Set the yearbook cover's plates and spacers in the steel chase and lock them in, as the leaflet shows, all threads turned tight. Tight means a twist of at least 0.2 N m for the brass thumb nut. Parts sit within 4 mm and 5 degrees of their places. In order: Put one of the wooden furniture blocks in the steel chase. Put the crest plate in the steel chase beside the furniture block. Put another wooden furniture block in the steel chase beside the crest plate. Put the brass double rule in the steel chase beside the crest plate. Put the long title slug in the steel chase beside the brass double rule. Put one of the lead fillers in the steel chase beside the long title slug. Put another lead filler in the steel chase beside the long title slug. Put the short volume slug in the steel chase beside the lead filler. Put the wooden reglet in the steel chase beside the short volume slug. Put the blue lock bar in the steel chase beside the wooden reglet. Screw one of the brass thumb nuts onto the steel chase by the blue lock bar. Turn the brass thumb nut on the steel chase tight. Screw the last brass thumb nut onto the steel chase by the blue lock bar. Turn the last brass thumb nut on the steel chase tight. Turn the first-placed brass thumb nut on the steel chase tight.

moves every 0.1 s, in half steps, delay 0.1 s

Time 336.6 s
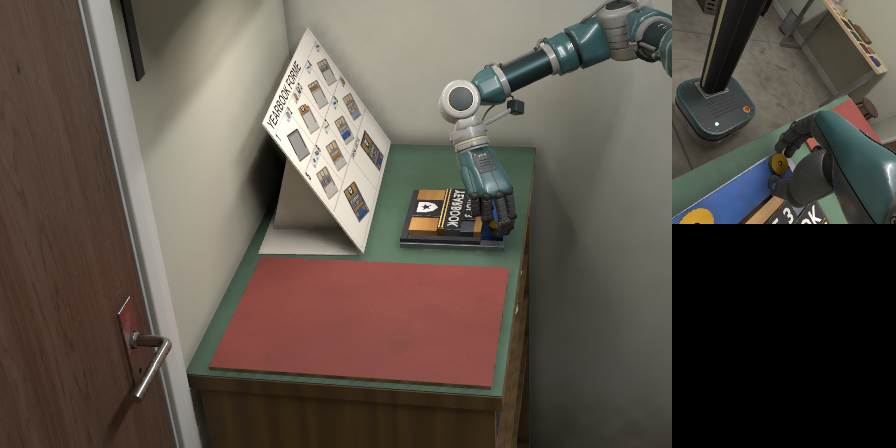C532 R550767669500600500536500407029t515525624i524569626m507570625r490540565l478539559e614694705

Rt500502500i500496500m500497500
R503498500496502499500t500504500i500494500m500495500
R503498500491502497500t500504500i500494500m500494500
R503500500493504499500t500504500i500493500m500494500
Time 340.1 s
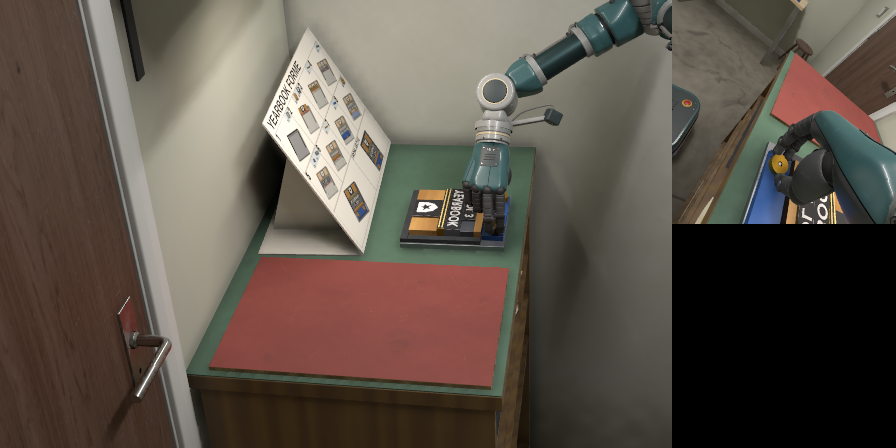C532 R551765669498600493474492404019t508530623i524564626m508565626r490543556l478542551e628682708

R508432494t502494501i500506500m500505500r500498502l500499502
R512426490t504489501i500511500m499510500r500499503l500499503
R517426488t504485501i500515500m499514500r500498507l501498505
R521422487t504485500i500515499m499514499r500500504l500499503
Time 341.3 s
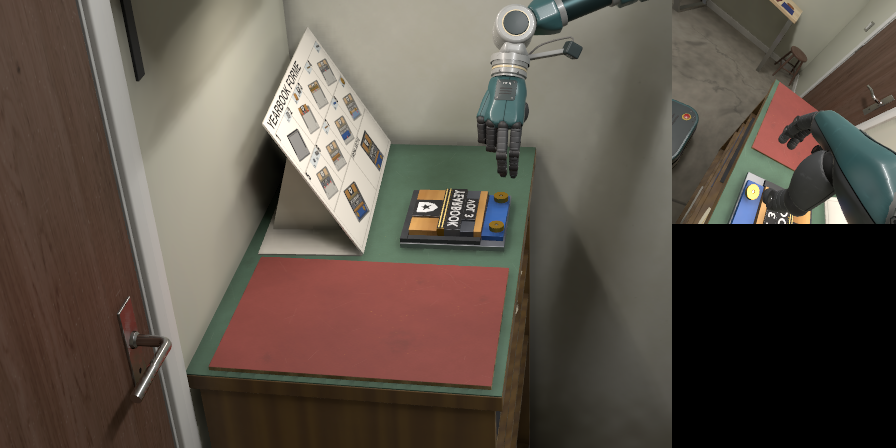C532 R557734666498600493473493404060t514509624i523584625m507584625r490541565l478539560e639668707

hold
hold
hold
hold
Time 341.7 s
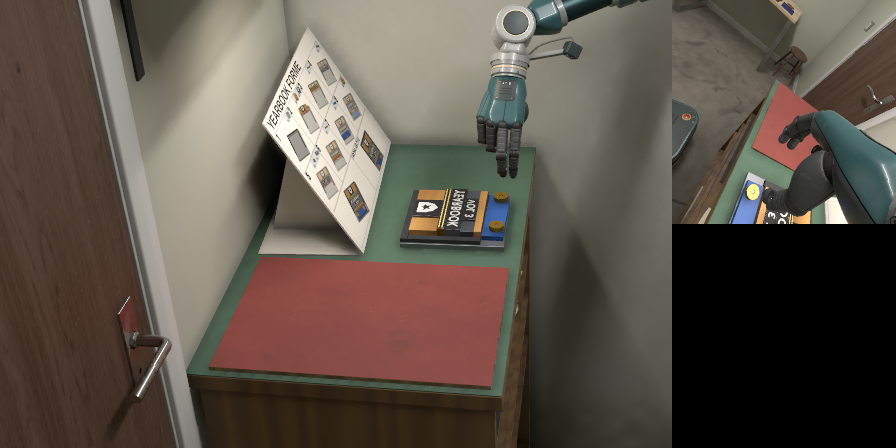C532 R557734666498600493473493404060t514509624i523584625m507584625r490540566l479539560e639668707

hold
hold
hold
hold
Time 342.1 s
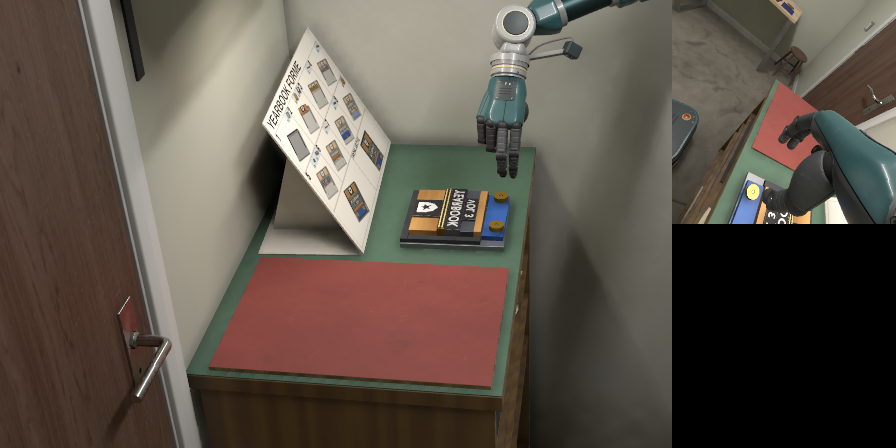C532 R557734666498600493473493404060t514509624i523584625m507584625r490540566l479539560e639668707

done
